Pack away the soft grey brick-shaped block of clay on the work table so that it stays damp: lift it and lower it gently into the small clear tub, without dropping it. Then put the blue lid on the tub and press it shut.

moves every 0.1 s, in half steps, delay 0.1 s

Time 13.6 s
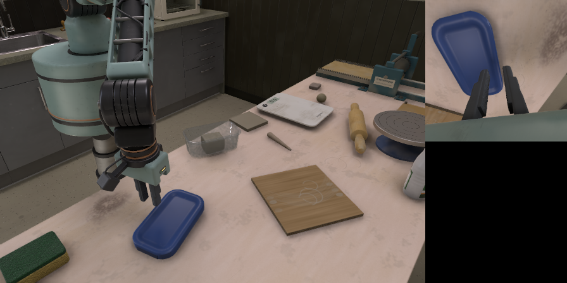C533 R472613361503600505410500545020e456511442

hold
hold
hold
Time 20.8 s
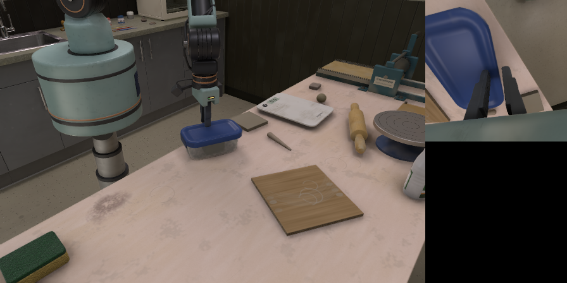C533 R498610436500600499463501593018e483482500

R499488501
R503476492
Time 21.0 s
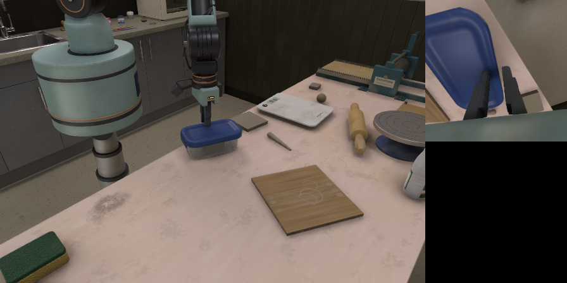C533 R498610436500600499463501593019e483482500

R511468473
R517470457
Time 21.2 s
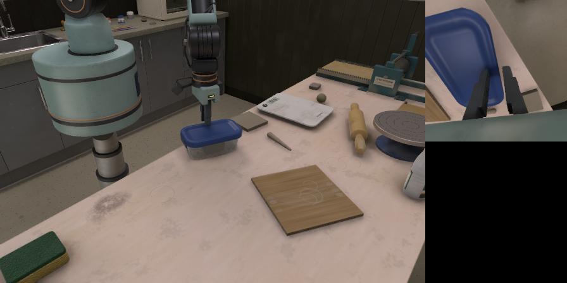C533 R498608435500600500463500593019e483482501

R521480447
R518496452
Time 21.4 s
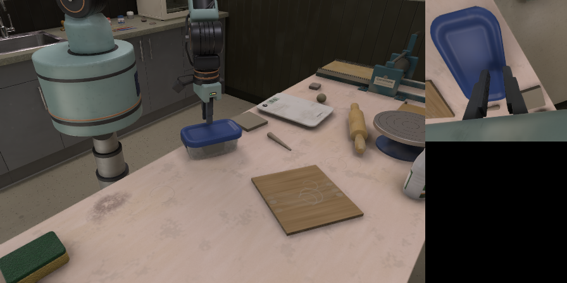C533 R500606432500600500463500593019e482482500

R512510469
R506520483
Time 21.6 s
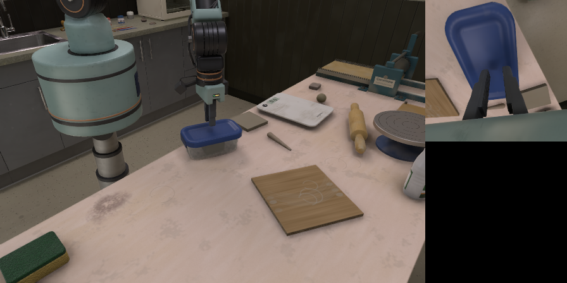C533 R502606428500600500463500593019e483483498

R503526494
R500528497
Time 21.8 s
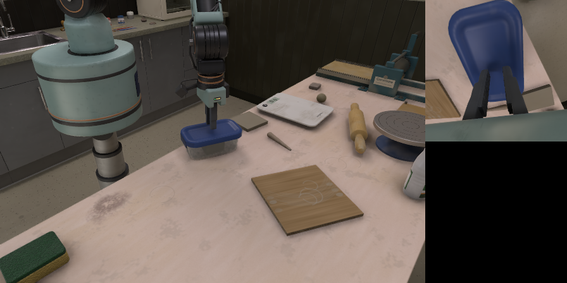C533 R502607427500600500463500593019e483485496

R500528500
R500528500
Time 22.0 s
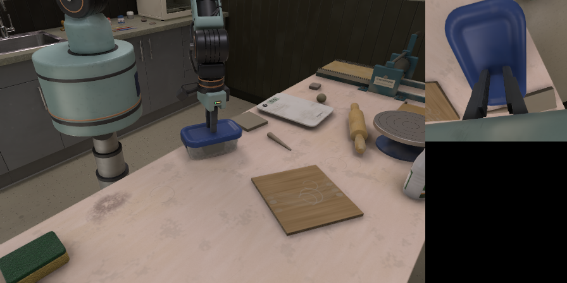C533 R502610427500600500463500593019e484487495

R499528501
R499538501
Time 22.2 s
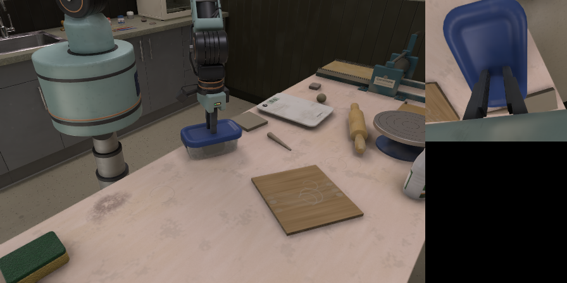C533 R502610426500600499463501593019e484487495

R499544501501500501500
R499548501
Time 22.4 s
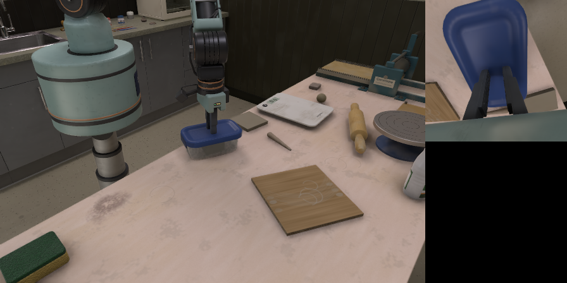C533 R502610427501600499463501593019e484487495

hold
hold
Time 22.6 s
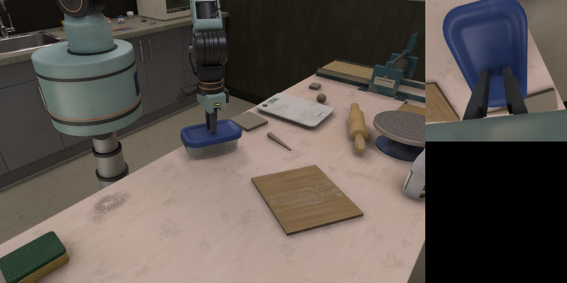C533 R502610427501600500463501593019e484488494

hold
R500532500
R500516500
R500486500
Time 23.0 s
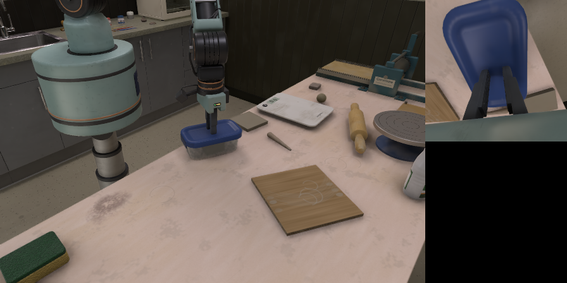C533 R502610427501600500463500593019e484488494

R499452501500500500540
R496412501500500500540e481448532
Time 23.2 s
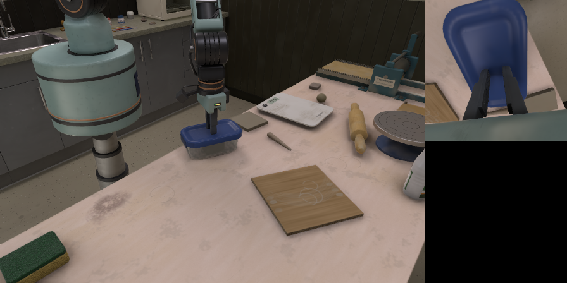C533 R502610427500600500463500593019e484487495

R490380507499500499540
R484372512500500500540
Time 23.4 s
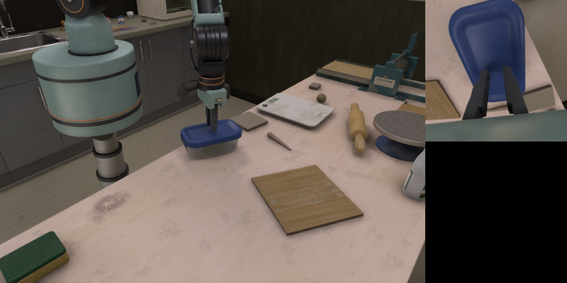C533 R502605427500600500463500593025e483484496

R484378515500500500532
R483402514
